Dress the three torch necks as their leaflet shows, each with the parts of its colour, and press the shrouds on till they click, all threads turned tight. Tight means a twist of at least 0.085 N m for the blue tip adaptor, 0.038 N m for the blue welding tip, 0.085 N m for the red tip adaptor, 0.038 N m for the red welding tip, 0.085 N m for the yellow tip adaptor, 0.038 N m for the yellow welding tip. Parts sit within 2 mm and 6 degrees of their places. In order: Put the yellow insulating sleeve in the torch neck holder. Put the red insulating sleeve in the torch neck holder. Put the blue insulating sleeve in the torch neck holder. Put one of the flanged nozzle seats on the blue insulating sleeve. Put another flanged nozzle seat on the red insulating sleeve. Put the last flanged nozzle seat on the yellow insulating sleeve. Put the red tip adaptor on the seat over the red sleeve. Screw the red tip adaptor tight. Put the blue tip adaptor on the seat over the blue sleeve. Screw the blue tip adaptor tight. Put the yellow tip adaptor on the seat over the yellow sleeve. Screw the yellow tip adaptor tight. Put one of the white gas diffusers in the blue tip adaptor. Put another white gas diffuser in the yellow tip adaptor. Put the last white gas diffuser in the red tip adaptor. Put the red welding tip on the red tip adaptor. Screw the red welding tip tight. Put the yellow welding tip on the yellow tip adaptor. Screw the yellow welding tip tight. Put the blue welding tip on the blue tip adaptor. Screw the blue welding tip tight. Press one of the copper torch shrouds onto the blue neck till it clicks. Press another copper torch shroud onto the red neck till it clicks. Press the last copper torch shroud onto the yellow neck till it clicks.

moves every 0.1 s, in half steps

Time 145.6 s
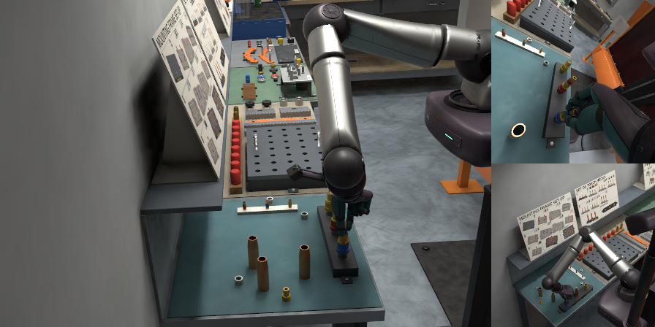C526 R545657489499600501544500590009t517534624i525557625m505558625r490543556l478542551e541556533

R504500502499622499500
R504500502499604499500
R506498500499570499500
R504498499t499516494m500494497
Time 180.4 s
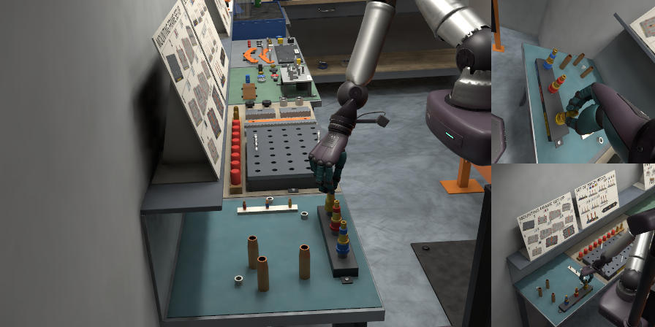C526 R545656533501600499426500432010t513533625i524557624m506559625r491540559l479540553e593534598

R501498501501638501500t503517494m500490496r499501498l500501498
R503498503503638500500t504519494m499490496r500501498l500501498
R504500504503638500500e391504394
R506500503504636499500r500501499e399524408
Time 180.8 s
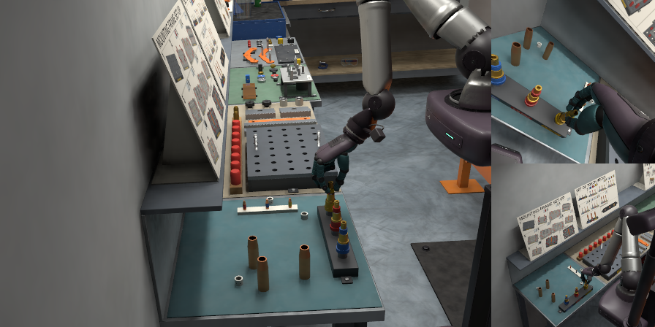C526 R545656533500600497400500505009t515534625i524557624m506559625r490541557l478542551e574526577

R507500502504636499500
R506500500506636497500e421540426
R506500500503638497500i498494498r500501499
R507500499503638497500
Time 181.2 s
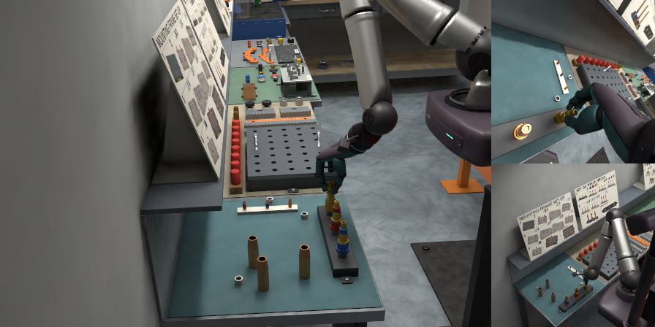C526 R545656534499600499433500574009t517534625i524558625m506558625r490542556l478542551e560532565

R506500497501638499500e460544475
R506500497500636497500
R506500497499636499500t499518494i499493498r499501500
R506500497499636499500
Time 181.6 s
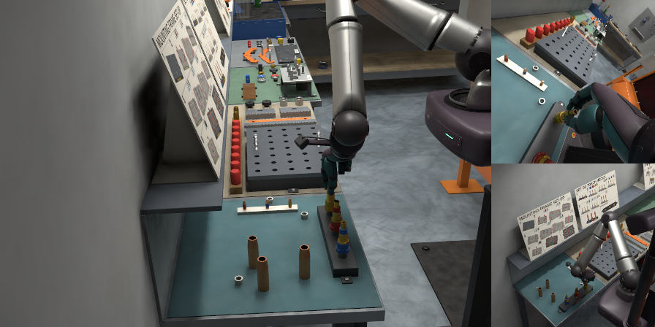C526 R545656534499600500506500600009t517534625i523559625m506558625r490543556l478542551e555538563

R506500497499636499500e495542530
R504500499499634499500
R504500499499622499500t498517494
R506500500499604499500
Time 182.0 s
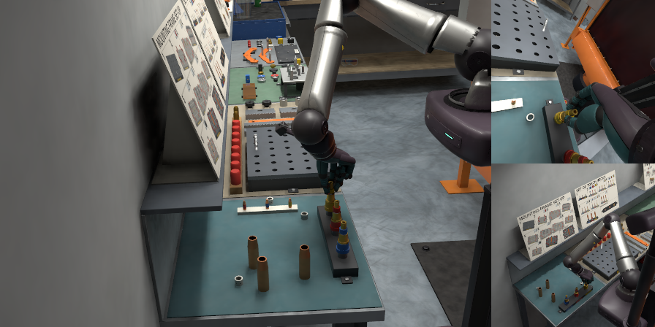C526 R544656534499600501567500574009t517534625i524559625m506558625r490543556l478542551e555544568

R506500500499570499500
hold
hold
Rt498518493i499495498
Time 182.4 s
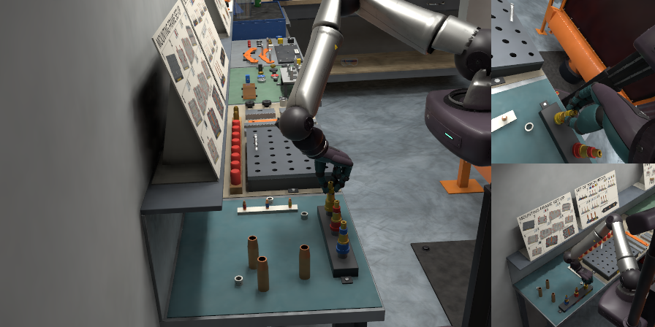C526 R545656534500600501587500550010t516534625i524558625m506558625r490543556l478542551e556546571

hold
hold
R503498500500500500500
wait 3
R503498500500500500500
